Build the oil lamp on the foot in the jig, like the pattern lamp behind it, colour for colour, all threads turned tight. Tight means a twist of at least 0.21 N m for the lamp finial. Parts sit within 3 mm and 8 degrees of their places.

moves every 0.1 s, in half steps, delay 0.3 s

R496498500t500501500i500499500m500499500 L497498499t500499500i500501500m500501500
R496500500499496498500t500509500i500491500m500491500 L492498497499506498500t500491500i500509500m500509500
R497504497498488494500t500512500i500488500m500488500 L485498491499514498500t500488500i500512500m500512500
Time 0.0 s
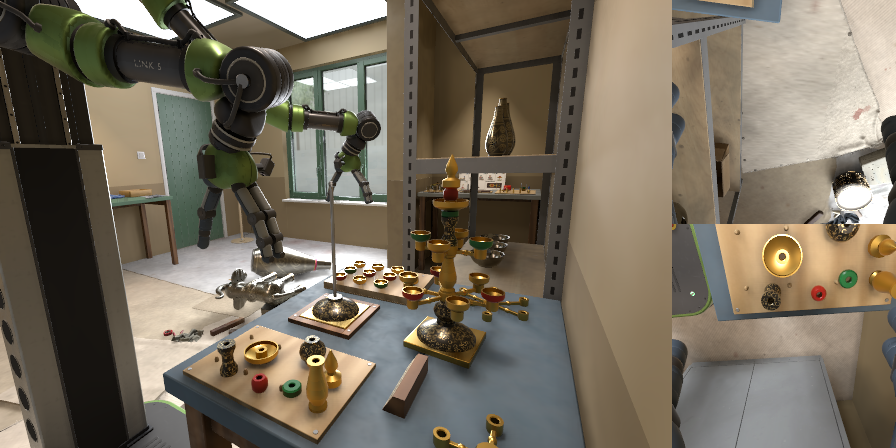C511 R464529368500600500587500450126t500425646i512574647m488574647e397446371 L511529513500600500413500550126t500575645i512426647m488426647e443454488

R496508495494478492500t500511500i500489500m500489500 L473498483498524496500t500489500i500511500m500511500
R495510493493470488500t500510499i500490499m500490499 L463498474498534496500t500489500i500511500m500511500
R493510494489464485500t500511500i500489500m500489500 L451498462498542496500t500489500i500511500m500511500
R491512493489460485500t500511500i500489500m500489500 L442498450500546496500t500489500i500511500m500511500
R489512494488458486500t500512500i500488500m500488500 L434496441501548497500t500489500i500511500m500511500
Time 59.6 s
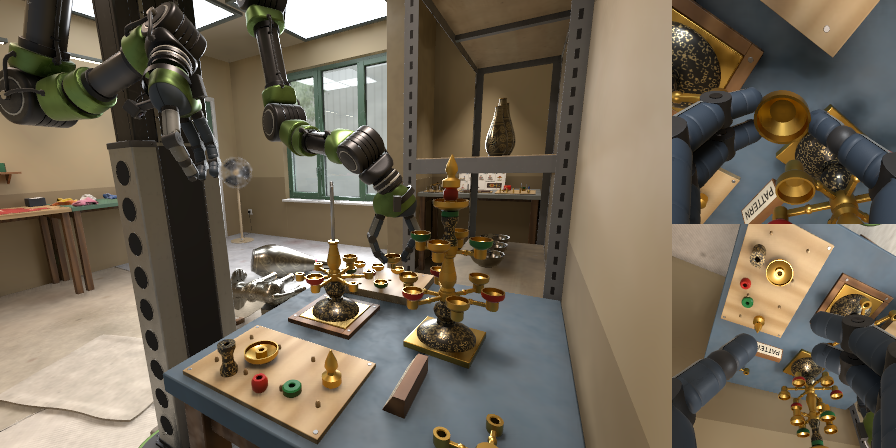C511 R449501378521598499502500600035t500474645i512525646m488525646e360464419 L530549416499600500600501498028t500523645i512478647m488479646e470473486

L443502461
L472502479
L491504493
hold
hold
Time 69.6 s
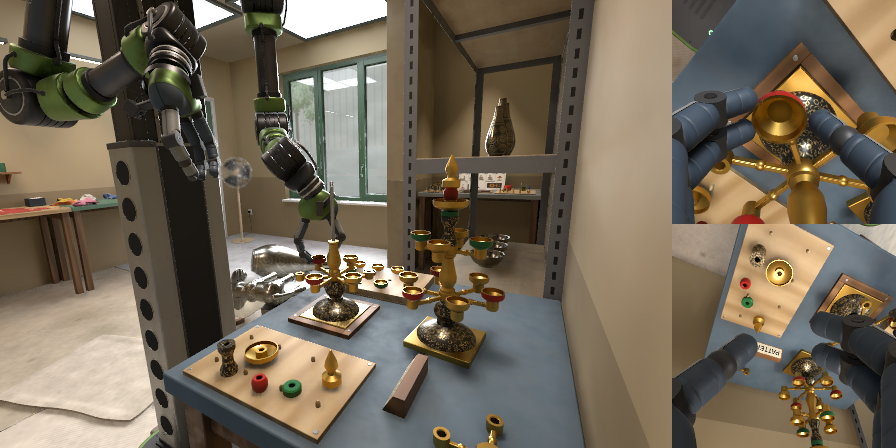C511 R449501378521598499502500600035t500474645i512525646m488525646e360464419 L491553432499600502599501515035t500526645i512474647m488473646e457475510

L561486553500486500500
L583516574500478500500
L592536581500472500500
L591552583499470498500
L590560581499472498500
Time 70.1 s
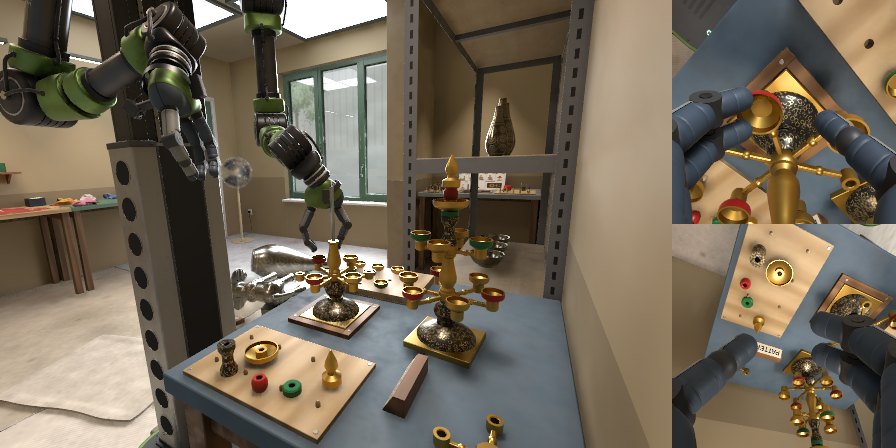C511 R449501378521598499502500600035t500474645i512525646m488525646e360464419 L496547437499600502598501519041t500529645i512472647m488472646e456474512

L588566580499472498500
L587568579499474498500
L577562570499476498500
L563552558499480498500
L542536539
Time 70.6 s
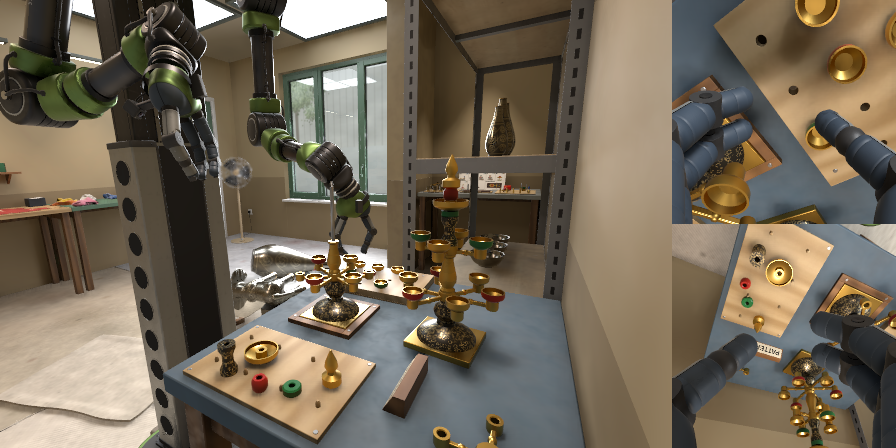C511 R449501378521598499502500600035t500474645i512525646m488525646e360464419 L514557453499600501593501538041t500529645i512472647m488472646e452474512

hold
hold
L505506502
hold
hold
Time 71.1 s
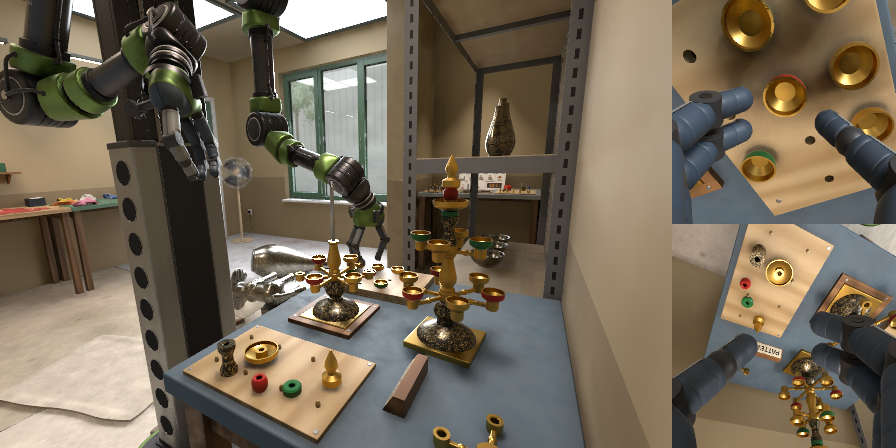C511 R449501378521598499502500600035t500474645i512525646m488525646e360464419 L523564462499600500588501547041t500529645i512472647m488472646e454475508

L504524500500498500500
L504544500
L504554500
L504552500t500496500i500505500m500503500
L503540501t500490500i500511500m500511500
Lt500496499i500503499m500502500
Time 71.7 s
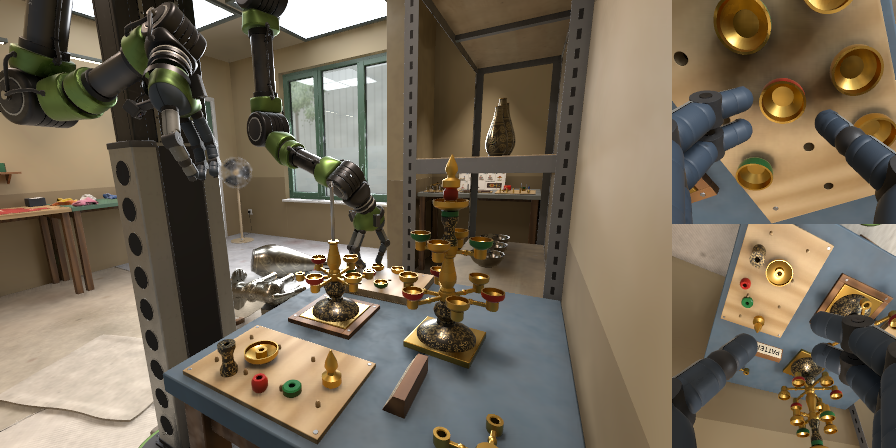C511 R449501378521598499502500600035t500474645i512525646m488525646e360464419 L524568462500600500588500548041t500529645i512472647m488472646e455475507

L503514501t500498500i500503500m500501500
L503510501t500497499i500503499m500501500
Lt500491498i500508499m500506499
Lt500488497i500510498m500509498
L503506501t500491497i500508498m500507498
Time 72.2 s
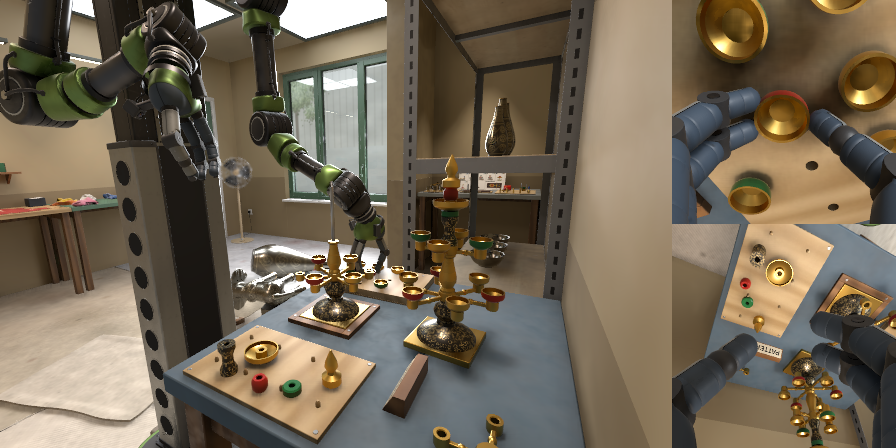C511 R449501378521598499502500600035t500474645i512525646m488525646e360464419 L523573462500600500588500548032t500525645i512476647m488476646e457475505

hold
hold
L503476501t500492498
L502444495500498500500
L500418470500488500500
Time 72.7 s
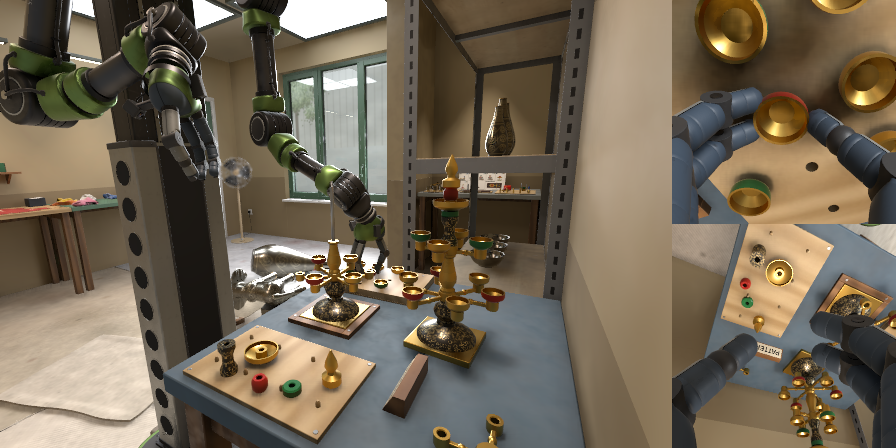C511 R449501378521598499502500600035t500474645i512525646m488525646e360464419 L524574462500600500588500548028t500523645i512478647m488477646e457475504

L496408439498476501500t500491497i500508497m500507498
L494408414499466503500t500489497i500509497m500508498
L492410397499462503500t500488497i500510497m500509498
L493422384499460503500t500488496
L490436376499458503500i500511497m500509497
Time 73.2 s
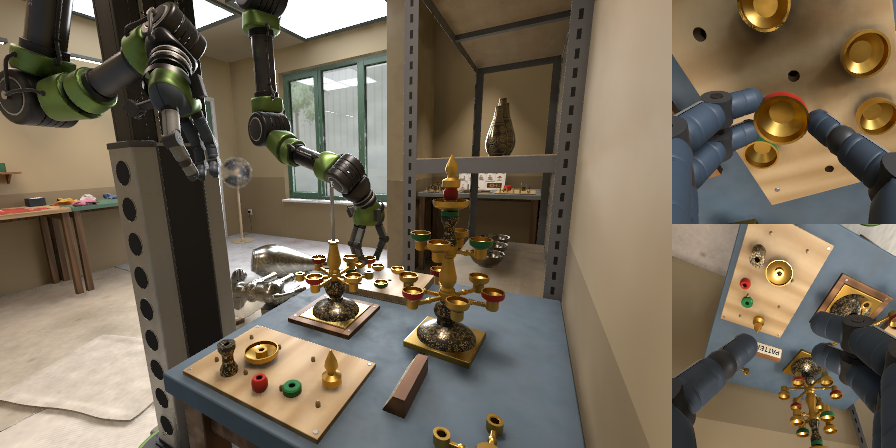C511 R449501378521598499502500600035t500474645i512525646m488525646e360464419 L523559455500600499582500557028t500523645i512478646m488478646e457475505

L488458368497456503500
L489478364497458503500
L490496376497464503500
L493506395499470503500
L496508432
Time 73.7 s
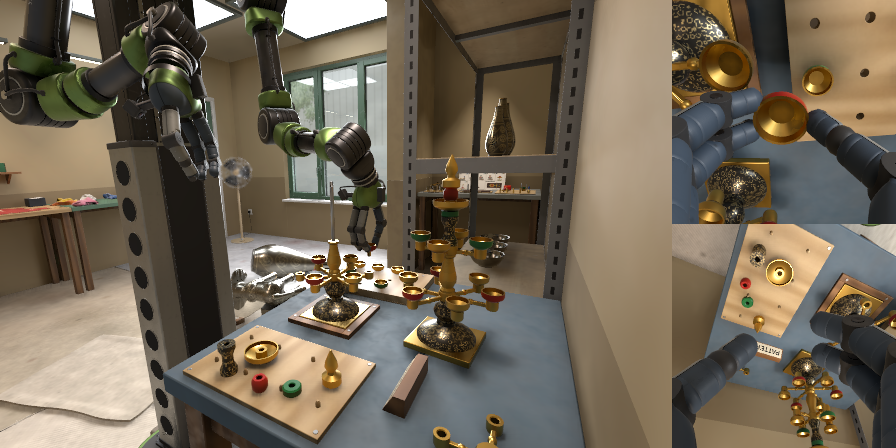C511 R449501378521598499502500600035t500474645i512525646m488525646e360464419 L521547433500600498565502576027t500522645i512478647m488478646e465474494

hold
hold
L503504497498498501500
hold
hold
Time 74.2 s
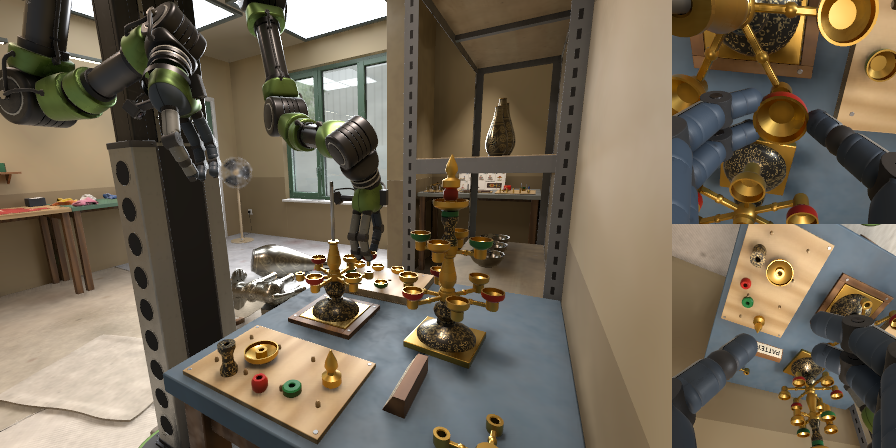C511 R449501378521598499502500600035t500474645i512525646m488525646e360464419 L519547417499600498552502585027t500522645i512478647m488478646e473470477

L506518498502500504500
L507530495504500505500
L506540498
L504538498
L503530501
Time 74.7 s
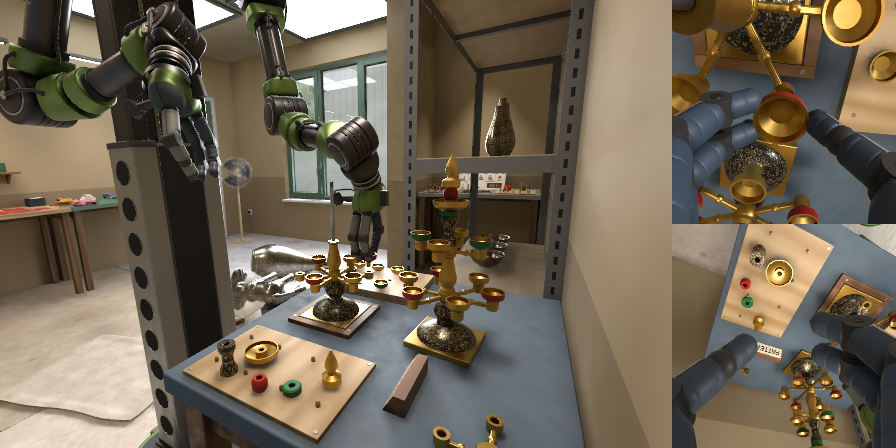C511 R449501378521598499502500600035t500474645i512525646m488525646e360464419 L519548416498600498551503586027t500522645i512478647m488478646e474470476

hold
hold
hold
hold
hold
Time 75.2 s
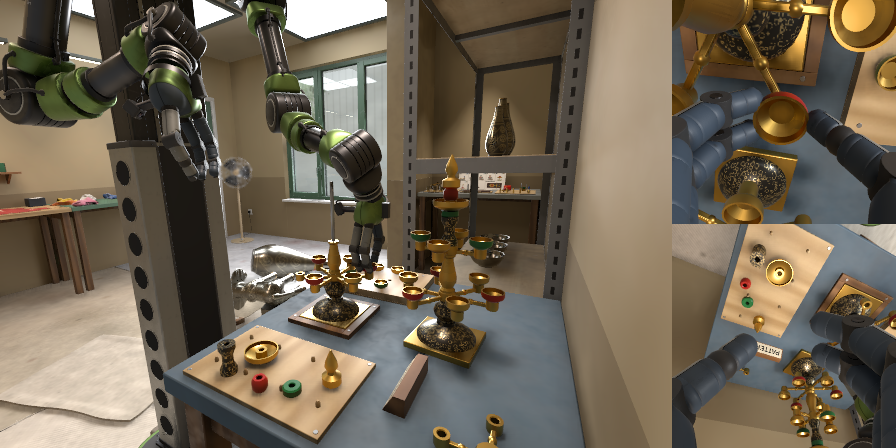C511 R449501378521598499502500600035t500474645i512525646m488525646e360464419 L519554416497600499551502586027t500522645i512478647m488478646e476468473

hold
L504506498
hold
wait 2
Lt500494499i500506499m500505499
Lt500499500i500500501m500500501
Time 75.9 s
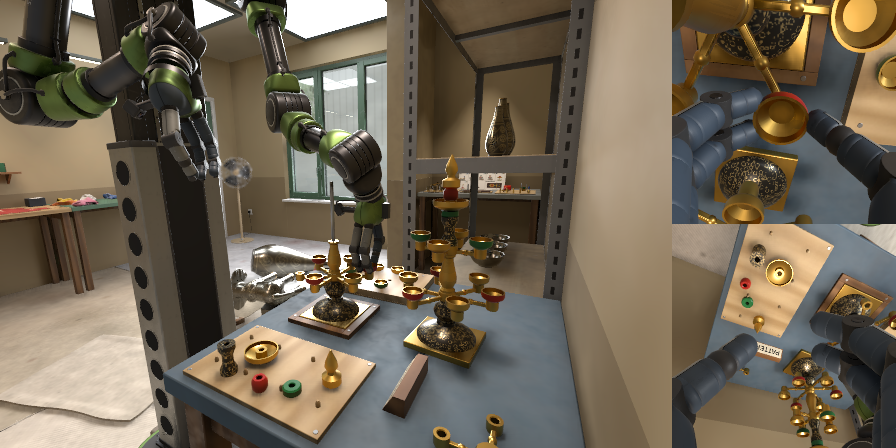C511 R449501378521598499502500600035t500474645i512525646m488525646e360464419 L519554416497600499551503586027t500522645i512478647m488478646e476468473

L503502501t500501500i500498500m500498500
Lt500503500i500497500m500497500
L503502501t500504499i500496499m500496499
L504496498t500504500
L504474498i500496500
L504452505500502500500
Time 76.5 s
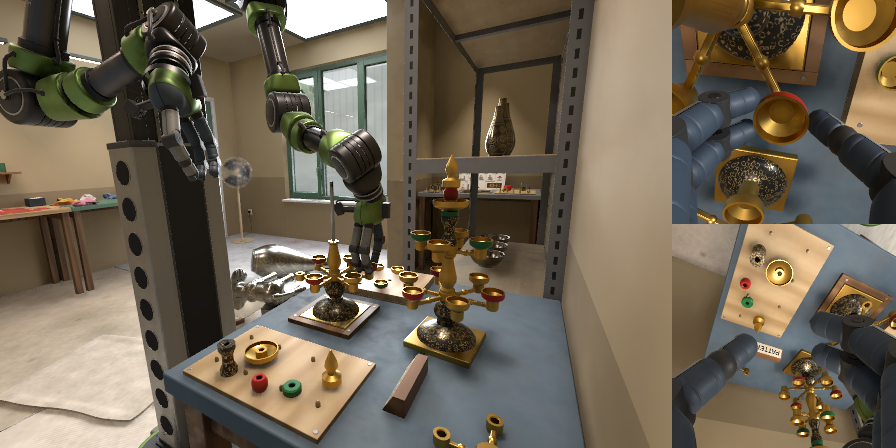C511 R449501378521598499502500600035t500474645i512525646m488525646e360464419 L519553416497600499551503586031t500524645i512476647m488475646e476468473

L502456540500514500500t500502500
L502474582500528500500m500499501
L500494615500540500500t500502501
L502502629499546498500
L502510634501548497500
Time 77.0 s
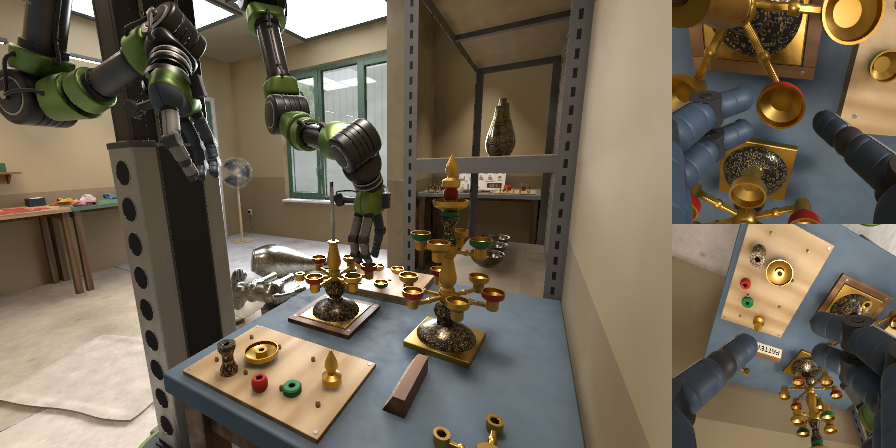C511 R449501378521598499502500600035t500474645i512525646m488525646e360464419 L519548417497600499553503585039t500528645i512472647m488472646e474470476

L501518632501548497500
L502528629501548497500
L501536627501548497500
L502548625501548497500
L502556623499548498500
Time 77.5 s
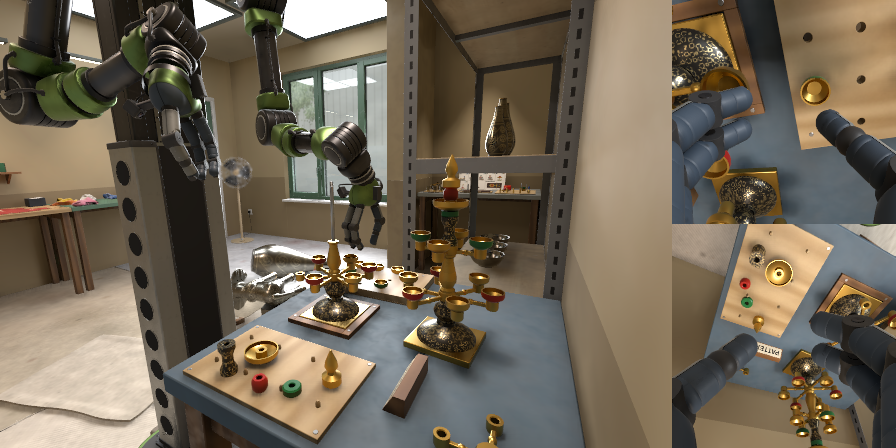C511 R449501379521598499502500600035t500474645i512525646m488525646e360464419 L519547441498600499576502565042t500530646i512471647m488471647e461475500

L501562621499548498500
L499564617498548496500
L500560604500542496500
L499552585501534497500
L502536556501522497500
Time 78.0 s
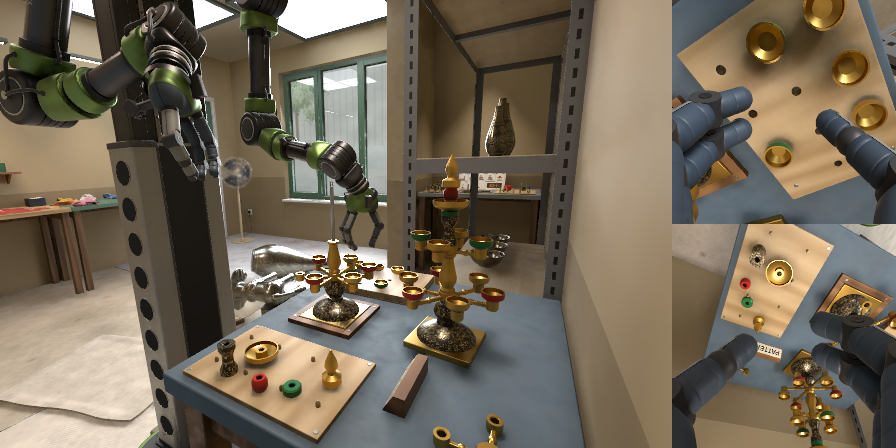C511 R449501378521598499502500600035t500474645i512525646m488525646e360464419 L519556466498600500593502537042t500530646i512471647m488471647e446473515

hold
L504512514500506500500
hold
hold
L502504504500500500500
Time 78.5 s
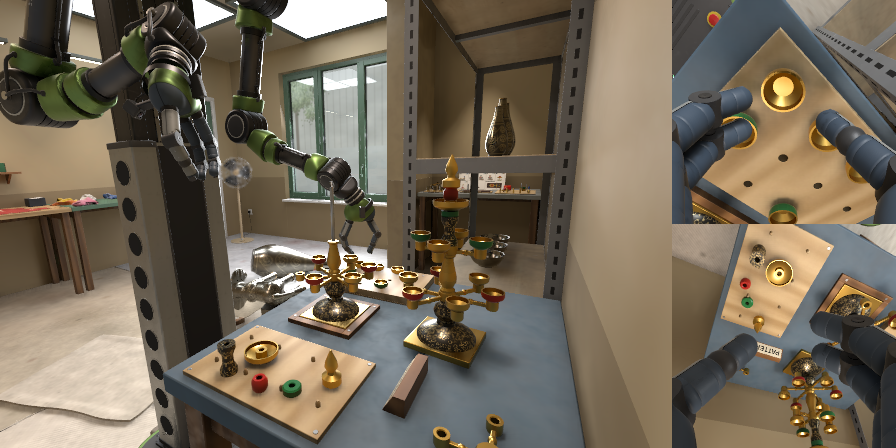C511 R449501378521598499502500600035t500474645i512525646m488525646e360464420 L518564481500600500599500516042t500530646i512471647m488471647e436471515

hold
hold
L503524501
L503542501
L503554501
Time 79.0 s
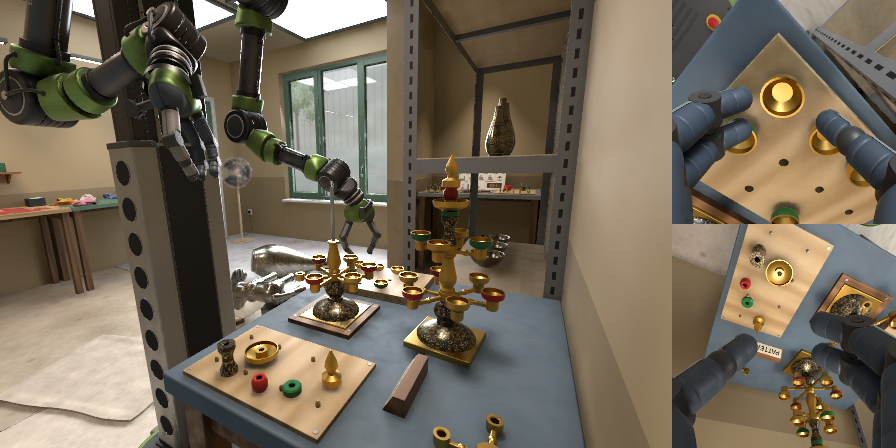C511 R449501378521598499502500600035t500474645i512525646m488525646e360464419 L518565482500600500599499515042t500530646i512471647m488471647e436471515

L503552501t500495500i500505500m500505500
L503538503t500491500i500508500m500508500
Lt500495499i500504499m500504499
L503514503t500497500i500503500m500503500
hold
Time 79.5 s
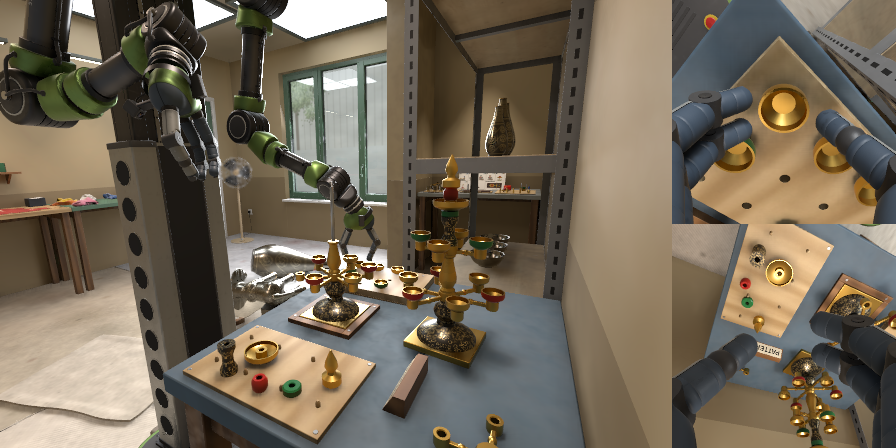C511 R449501378521598499502500600035t500474645i512525646m488525646e360464419 L518571482500600500599500515040t500529646i512472647m488472647e438472514

Lt500493498i500505499m500505499
Lt500488497i500508498m500508498
Lt500486495i500510497m500510497
Li500510497m500510497
Li500511497m500511497
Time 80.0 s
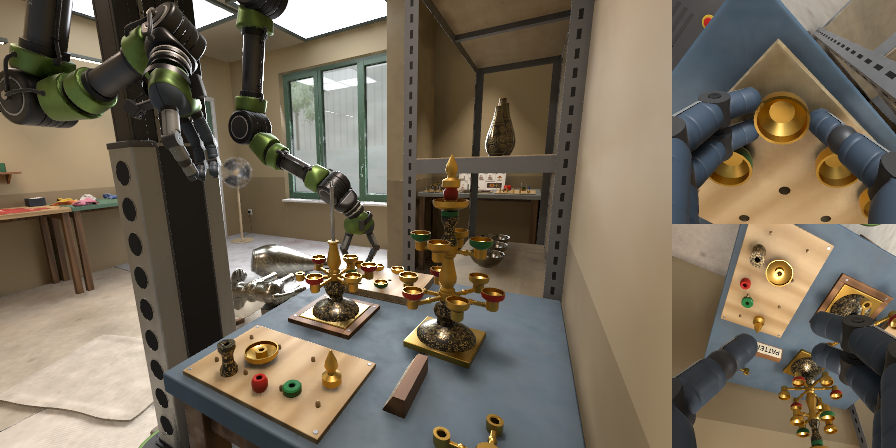C511 R449501378521598499502500600035t500474645i512525646m488525646e360464420 L518574482501600500599499515030t500524646i512477647m488477647e440472513

hold
hold
hold
L502504504
hold
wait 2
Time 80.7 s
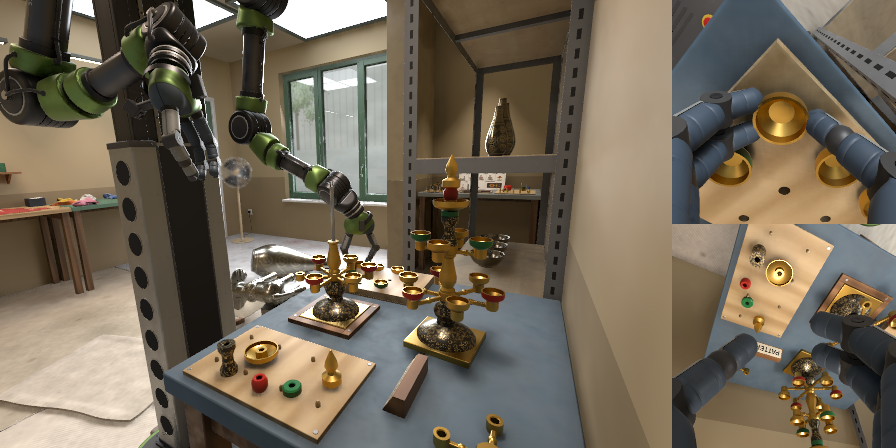C511 R449501378521598499502500600035t500474645i512525646m488525646e360464420 L518574482501600500599499515027t500522645i512478646m488478646e440472513

L502472504
L499444498501502502500
L480432472501510502500
L458438442499522503500
L439446417499530503500
L430450406499534503500
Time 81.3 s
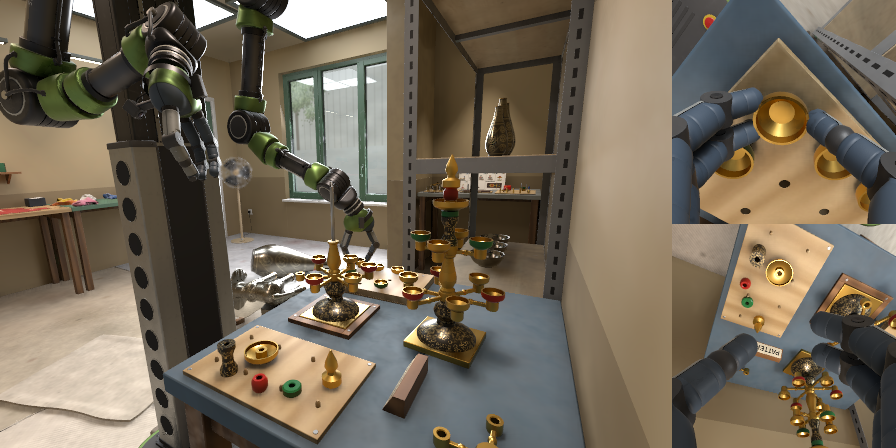C511 R449501378521598499502500600035t500474645i512525646m488525646e360464420 L518570482501600500599499515027t500522645i512478646m488478646e438472514

L427452403500534504500
L426452401500536504500
L423452400500536504500
L423450400499536503500
L423450400499536503500
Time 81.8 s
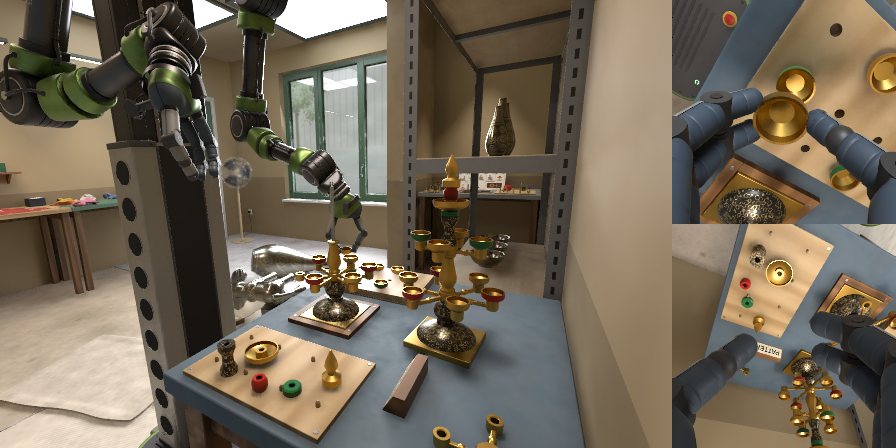C511 R449501378521598499502500600035t500474645i512525646m488525646e360464419 L506558467500600501600500497027t500522645i512478646m488478646e438470525

L425452397499536503500
L428458391500538504500
L435466386500540504500
L452482379500542504500
L467500375500542504500
